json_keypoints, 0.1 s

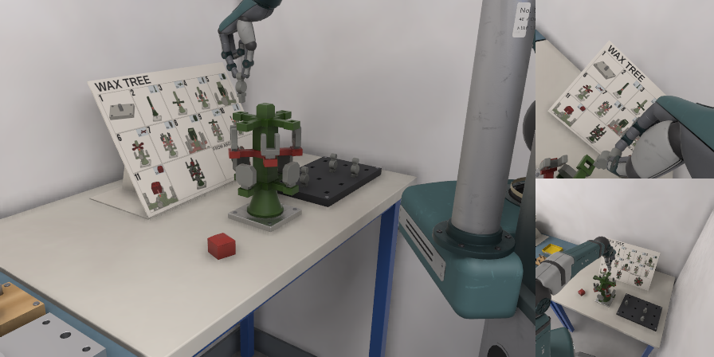R 415 445 1091, -5 -6 -100, 64 77 -7, 2, tips 15 34 124, 16 58 125, 6 44 66. Base. Camera -572 439 1220, 94 -5 -34, -5 -100 1
{"arm": {"points": [420.4, 452.4, 1210.2, 407.9, 436.6, 1091.4, 422.2, 453.8, 1089.7], "thumb": [15.4, 33.5, 124.4], "index": [16.4, 57.8, 125.5], "middle": [6.4, 44.0, 66.2]}, "base": [0.0, 0.0, 0.000]}

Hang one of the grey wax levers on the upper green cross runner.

{"arm": {"points": [416.6, 454.6, 1203.1, 404.8, 441.1, 1084.0, 417.6, 456.5, 1082.7], "thumb": [15.9, 38.1, 123.3], "index": [17.0, 53.4, 124.2], "middle": [6.3, 43.8, 66.7]}}
